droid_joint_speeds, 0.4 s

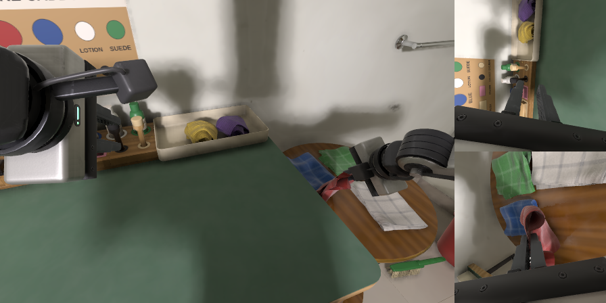R joints 84 83 -100 117 -130 52 131, 469 -388 758, 60 -9 -79, -79 -18 -58, 4. L joints 114 41 -84 139 69 -92 1, 396 96 978, 76 -9 -64, -64 8 -77, 24. Torso joints 247. Base. Head -10 37. Camera 126 -15 1134, 79 -14 -60, -17 -99 0

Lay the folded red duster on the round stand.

[-0.11, 0.12, -0.05, 0.13, -0.11, -0.02, 0.06, 0.96, 0.00, 0.00, 0.00, 0.00, 0.00, 0.00, 0.00, 0.78, 0.000, 0.000, 0.000, 0.000, 0.00, 0.00]
